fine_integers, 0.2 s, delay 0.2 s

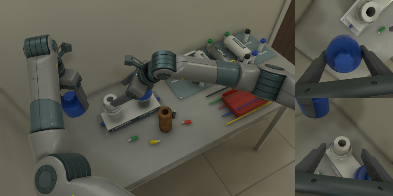R 726 294 205, 44 52 -73, 76 -65 0, 92. L 733 462 229, 0 0 -100, -57 -82 0, 84. Base. Camera 166 351 893, 57 -16 -80, -39 -92 -9
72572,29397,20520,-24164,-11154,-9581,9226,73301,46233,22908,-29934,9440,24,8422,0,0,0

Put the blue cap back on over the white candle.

67190,20751,21472,-24602,-10677,-9486,9226,74845,35571,22165,-29947,9468,23,7426,3,5,4
